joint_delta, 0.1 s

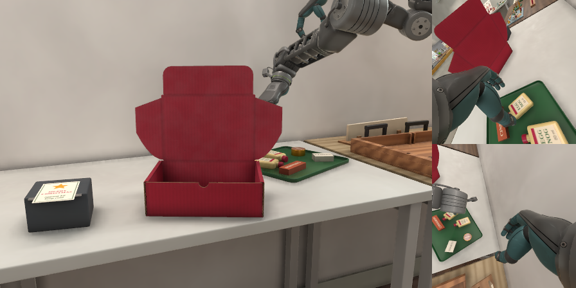R joints 6 13 -36 130 7 -105 21, 357 -60 1211, -24 -9 -97, 91 33 -26, 40, tips 15 19 124, 21 74 125, 4 75 125, -12 75 122. L joints -1 14 -35 84 -17 -98 127, 351 234 930, -2 -2 -100, 5 -100 2, 76, tips 15 -2 124, 21 -92 125, 4 -93 126, -12 -93 121. Torso joints 689. Base. Camera -302 1226 1145, 64 -74 -22, -76 -66 -1

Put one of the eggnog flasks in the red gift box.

R500500501501501499500501t499499500i500500500m500500500r500500500 L526457532386494535576499t500500500i500500500m500500500r500500500 B500500500
